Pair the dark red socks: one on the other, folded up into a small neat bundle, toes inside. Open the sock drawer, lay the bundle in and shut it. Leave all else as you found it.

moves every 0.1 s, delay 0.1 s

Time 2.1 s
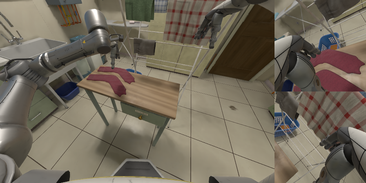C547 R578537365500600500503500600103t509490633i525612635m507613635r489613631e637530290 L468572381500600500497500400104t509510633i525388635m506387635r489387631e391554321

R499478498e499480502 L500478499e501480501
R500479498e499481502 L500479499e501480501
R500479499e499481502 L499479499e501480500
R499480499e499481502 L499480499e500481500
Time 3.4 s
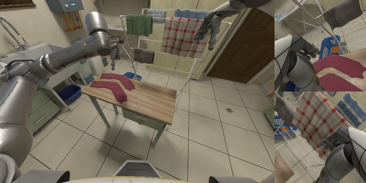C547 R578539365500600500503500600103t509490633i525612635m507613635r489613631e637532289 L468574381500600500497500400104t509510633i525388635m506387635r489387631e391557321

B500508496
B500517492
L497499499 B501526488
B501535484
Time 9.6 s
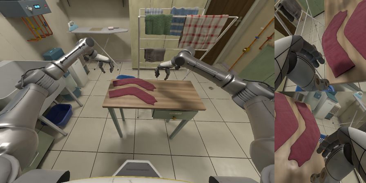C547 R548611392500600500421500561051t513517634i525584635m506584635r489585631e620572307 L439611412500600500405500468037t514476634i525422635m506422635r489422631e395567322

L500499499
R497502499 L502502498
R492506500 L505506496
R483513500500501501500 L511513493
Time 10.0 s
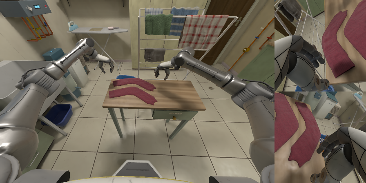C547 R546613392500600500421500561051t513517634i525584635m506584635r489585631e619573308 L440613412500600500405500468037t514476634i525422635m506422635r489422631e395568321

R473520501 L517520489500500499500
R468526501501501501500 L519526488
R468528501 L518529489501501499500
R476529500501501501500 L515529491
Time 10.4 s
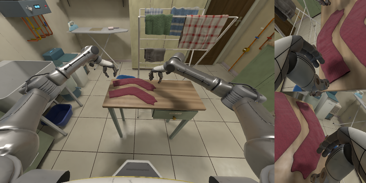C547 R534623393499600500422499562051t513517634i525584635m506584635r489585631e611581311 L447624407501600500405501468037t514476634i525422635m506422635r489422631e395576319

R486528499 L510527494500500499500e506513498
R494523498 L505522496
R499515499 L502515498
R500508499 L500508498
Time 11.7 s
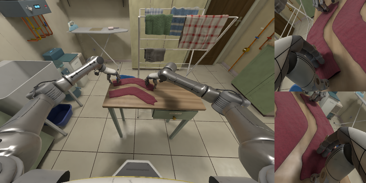C547 R530637393498600501422498562051t513517634i525584635m506584635r489585631e607588310 L450636406502600500405502468037t514476634i525422635m506422635r489422631e396582318

R500504498 L500504499
R500504499 L500504499
R500505499 L500504499
R501506499 L500505499
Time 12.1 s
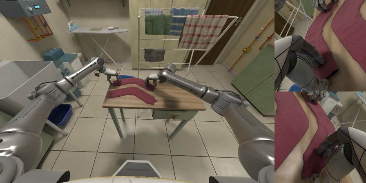C547 R529638393498600501422498562051t513517634i525584635m506584635r489585631e607589310 L450638406502600501405502468037t514476634i525422635m506422635r489422631e397583318

R500499499m500501500 L500499499
Ri500501500
hold
hold
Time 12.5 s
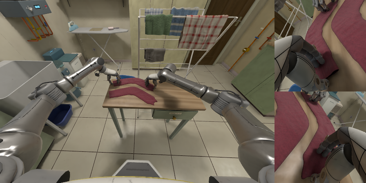C547 R529638393498600501422498562051t513517634i525584635m506584635r489585631e607589310 L450638406502600500405502468037t514476634i525422635m506423635r489422631e397583318

Lm500500501
hold
Rt500502500i500498500m500499500r500498500 Lt500497500i500502500m500501500r500502500
R500500500t501505500i500495500m500496500r500495500 L501500499t501494500i500505500m500505500r500505500
R499501502500501499500r500495500 L502501499501500500500r500505500
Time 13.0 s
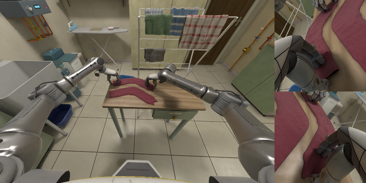C547 R529638393498600501422498563050t513518634i525584635m506584635r489584631e607589310 L450638406502600500405502468035t514474634i525423635m506423635r489423631e397583318

R498501502t501504500i500495500m500496500r500495500 L503501500t501495500i500505500m500505500r500505500
R497501501t501504500i500496500m500496500r500495500 L503501500t501495500i500505500m500505500r500505500
R497501501t501504500i500496500m500496500r500495500 L504501500i500505500m500505500r500505500
R498501501t501504500i500496500m500496500r500495500 L504501500t501495500i500505500m500505500r500505500
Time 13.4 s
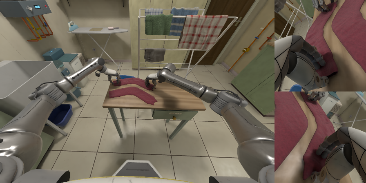C547 R529638394499600501423498563039t514523634i525578635m506578635r489577631e605589311 L451638407502600501405502468023t515469635i525430635m506430636r489430631e398583318

R498501501t501504500i500496500m500496500r500495500 L503501500t501495500i500505500m500505500r500505500
R498501501t501504500i500496500m500496500r500495500 L503501500t501495500i500505500m500505500r500505500
R498501501t501504500i500496500m500496500r500495500 L503501500t501495500i500505500m500505500r500505500
R498501501t501504500i500496500m500496500r500495500 L503501500t501495500i500505500m500505500r500505500
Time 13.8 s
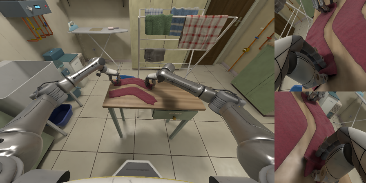C547 R528638395499600501423498563030t515527634i525573635m506574635r489571631e604589312 L452638407502600501405503468011t516463635i525436636m506436636r489436631e398583319

R497501501t501504500i500496500m500496500r500495500 L503501500t501495500i500505500m500505500r500505500
R497501502t501505500i500496500m500496500r500495500 L503501500t501494500i500506500m500506500r500505500
Rt501505500i500497500m500496500r500495500 L503501500t501494500i500506500m500506500r500505500
R498501501t501505500i500497501m500496501r500495500 L503502500t501493499i500506499m500506499r500505500
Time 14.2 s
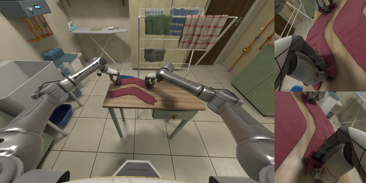C547 R526638396499600501423498563020t515531634i525567635m506568635r489564631e603589313 L454638408502600501405503468001t517459635i525442636m506441636r489443632e399583320

R497501501t501505500i500497501m500496501r500495500 L503502500t501495499i500507498m500507499r500505500
R497501502t501505500i500496500m500496500r500495500 L503502500t502485496i499507498m500504498
R498502501t501505500i500495500m500495500r500494500 Lt504468487i496515493m499508495
R498502501t501505500i500496500m500495500r500494500 Lt507454476i493523489m499512493
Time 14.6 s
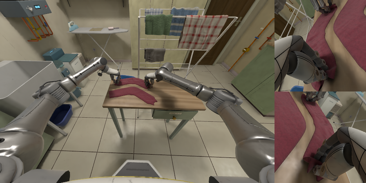C547 R525638397499600501423498563009t516537634i524562635m506563635r489558632e602589313 L455638408502600501405502468000t517460636i526445636m507444636r489448632e400583320

R498502501t501505500i500496500m500496500r500494500 Lt507451473i493525487m499514492
R498502501t501505500i500496500m500495500 Lt507452473
Rt501506499i500496500m500495500 Lt507452473
R499502500t501507499i500496500m500495500 Lt507452473i493526487
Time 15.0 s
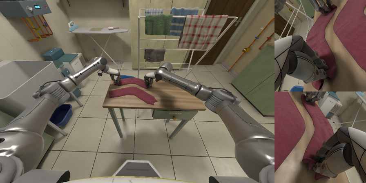C547 R524638398499600501423498563001t517539635i524557635m506558635r489551632e601589314 L455638408502600501405502468000t517459636i525445636m508444636r489448632e400583320

Rt501504499i500495499m500494500 L501501499t507452473
R500501499t501506498i500498499m500499499 Lt507452473
R500500499t503524492i498489496m500494497 L500500499t507451473
R501499499t505539482i495481491m499490494 L500498499t507451473
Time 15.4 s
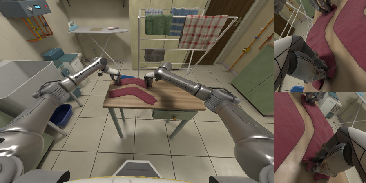C547 R524638398499600501422498563000t517539635i525555635m507555636r489551632e601589314 L455638408502600501405502468000t517459636i526445636m508444636r489448632e400583320

R500495499t507546475i494476488m499487493 L501494499t507451473
R500490498t506545475i493476487 L501490498t507451473
R500484497t506545475m498487493 L500484497t507452473
R500480494t506545475i493475487 L500480494t507452473
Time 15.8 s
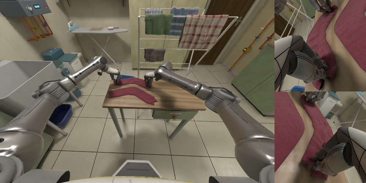C547 R524635397499600501423499563000t517542635i525555636m509555635r489551632e601587314 L455635407502600501405502468000t517458636i526445636m508444636r489448632e399581319

R500479488t506545475 L500479489t507452473
R499479483t506545475 L500480484t507452473
R499480481t506545475 L500479482t507452473
R499481481t506545475 L499480483t507452473
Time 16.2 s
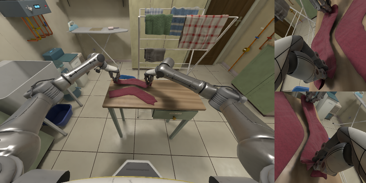C547 R524626392499600501423498563000t517542635i526555636m509555636r489551632e606584313 L455627403502600501405502468000t517458636i526445636m508444636r489448632e392579316

R500484485t506545474 L500484486t507452473
R500489489t506545474 L500489490t507452473
R500494494t506545475 L500494495t507452473
Rt506545475 Lt507452473
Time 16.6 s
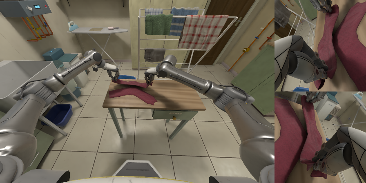C547 R524621387499600501423498563000t517542635i526555636m509555636r489551632e609583312 L454621398502600502405502468000t517458636i526445636m508444636r489448632e388578315

Rt506545474 Lt507452473
Rt506545474 Lt507452473
Rt506545474 Lt507452473
Rt506545475 Lt507452473
Rt506545475 Lt507452473
Rt506545474 Lt507452473
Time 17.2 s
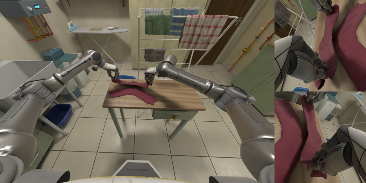C547 R524621387499600501423499563000t517542635i526555636m509555636r489551632e609583312 L454621398502600501405502468000t517458636i526445636m508444636r489448632e389578314

Rt506545474 Lt507452473
Rt506545474 Lt507452473
Rt506545474 Lt507452473
R500500497t506545474 L500499497t507452473
R500501493t506545475 L500501493t507452473
R500502486t506545475 L499503486500501500500t507452473
R499503477t506545474 L499505479500502500500t507452473e489502491
R499506473t506545474 L499507475500502500500t507452473
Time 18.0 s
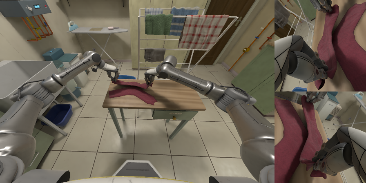C547 R523622383499600501423499563000t517542635i526555636m509555636r489551632e611585309 L454622394502600501405502469000t517458636i526445636m508444636r489448632e385578311

R499508472500501500500t506545474 L499511474t507452473
R499509473t506545474 L499513476t507452473
R499511476t506545474 L499514478t507452473
R499511479t506545474 L499514480t507452473
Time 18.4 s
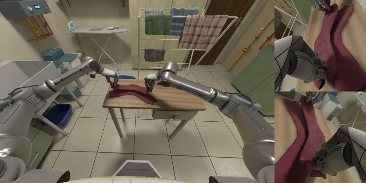C547 R523625371499600502423498564000t517542635i526555636m509555636r489551632e615590304 L454627384502600501404502471000t517458636i526445636m508444636r489448632e379582305

R499510481t506545474 L500513482t507452473
R499510483t506545474 L500512485t507452473
R500509486t506545474 L499511488t507452473
R500507490t506545475 L500509491t507452473
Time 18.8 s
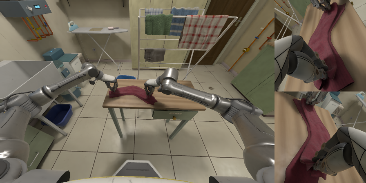C547 R522630364499600501423498564000t517542635i526555636m509555636r489551632e617594301 L453633377502600501404502471000t517458636i526445636m508444636r489448632e376585300

R500505493t506545475 L500506493t507452473
R500503495t506545474 L500503495t507452473
Rt506545474 L500501497500501500500t507452473
Rt506545474 Lt507452473
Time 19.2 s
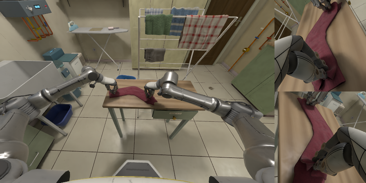C547 R522632362499600501423499564000t517542635i526555636m509555636r489551632e617595299 L453636375502600501404502471000t517458636i526445636m508444636r489448632e375586299

Rt506545474 Lt507452473
Rt506545474 Lt507452473
R501499499t506541478i493478489m497488494r500503500 L500498499t506456476i494523488m498512493r500498500
R502499498t501519491i497496497m498502498r500509500 L499497499t502478489i497506496m498499497r499488501
R503499497t497489499i499518500m498521500r500529502 L497494498t498507498i500485500m498486500r500474502
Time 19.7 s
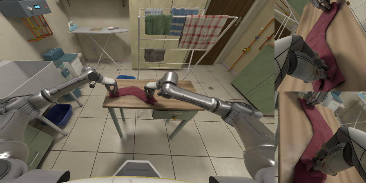C547 R522632361499600501423499564000t517542635i526555636m509555636r489553632e617595299 L453636375502600501404502471000t517458636i525444636m509443636r489447632e375586299

R504499496t496475499i500524500m498527500r500528500 L493490497t497522499i500479500m498479500r500474500
R505499495t495470500i499522499m498522500 L487484496t496527500i500478499m499478501
R505499495t497483500i499515499m499511500r500508498 L478476494500500499500t497517500m500487500
R506497494500500501500t499495500i499506500m500503500 L471471492501500498500t499504500i500495499m500496500
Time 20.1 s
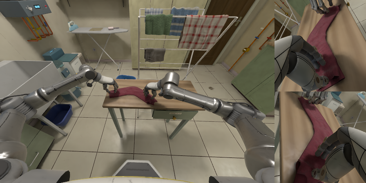C547 R524632360499600501423499564046t513519634i525580635m506582635r489582632e619594298 L448630374502600501404502471041t514478634i525421635m506420635r489419632e370581296

R507494493501500501500t500501500i500502500 L468468491501500497500
R509490492502500502500 L471471492500500497500i500501500m500501500
R511486493502500503500 L477476494
R510487494502500503500 L486484496500500499500
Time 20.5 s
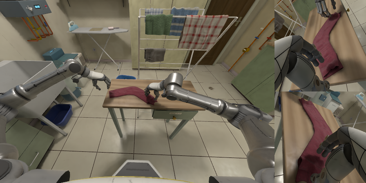C547 R527629358497600503423495564049t513518634i525584635m507584635r489584631e624593294 L436618371506600503404507471044t514479634i525419635m506419635r489419632e363574290

R505493496 L494493498
hold
R500499500
L501499499
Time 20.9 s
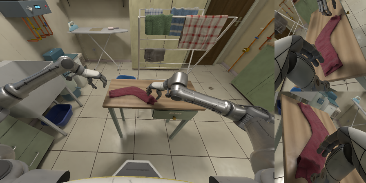C547 R529627357495600505423493564049t513518634i525584635m507584635r489584631e625592293 L433615370507600503404508471044t514479634i525419635m506419635r489419632e362573288

R500502499t500498500i500502500m500502500r500502500
R499507500
R498513501
R497519501
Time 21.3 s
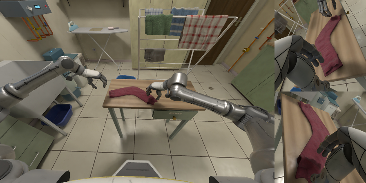C547 R529629357495600504423493564052t513517634i525585635m507586635r489586631e624594293 L433615370507600503404507471044t514479634i525419635m506419635r489419632e362573289

R497521501
R499516500
R500510499
R500506498
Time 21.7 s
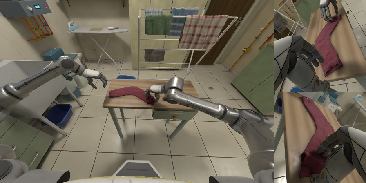C547 R528637358495600504423493564053t513516634i525586635m507586635r489586631e623598291 L433615370507600502404507471044t514479634i525419635m506419635r489419632e362573288

R501503499
R501501499
hold
Rt500499501
hold
R500501499t500503500i500497500m500497500r500497500
R499502500t501505500i500495500m500495500r500495500
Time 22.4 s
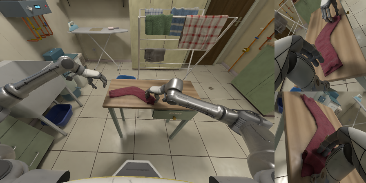C547 R528638358495600505423493564053t513517634i525586635m507586635r489586631e623599291 L433615370507600502404507471044t514479634i525419635m506419635r489419632e362573289

R499502501m500495500
R498502501i500496500m500495500r500495500
R498502501t501504500i500496500m500495500r500495500
R498502501t501505500i500496500m500495500r500495500
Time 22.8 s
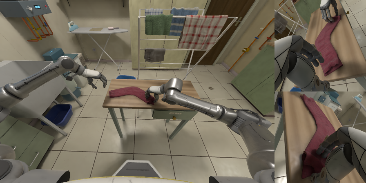C547 R527638359495600504423493564045t513519634i525580635m507580635r489579631e621599292 L433615370507600503404507471044t514479634i525419635m506419635r489419632e362573289

R498502501i500496500m500495500r500496500
R498502502t501505500i500496500m500495500r500496500
Rt501505500i500496500m500495500r500496500
R498502501t501506500i500496500m500494500r500496500
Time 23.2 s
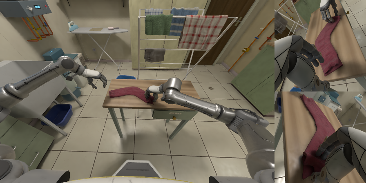C547 R526638360495600504423494564037t514521634i524575635m507574636r489574631e621599293 L433615370507600503404507471044t514479634i525419635m506419635r489419632e362573289

R498502501t501506500i500496500m500494500r500496500
R498502501t501506500i500496500m500494500r500496500
R498502501t501506500i500496501m500494500r500496500
R498502501t501506500i500496501m500494500r500496500
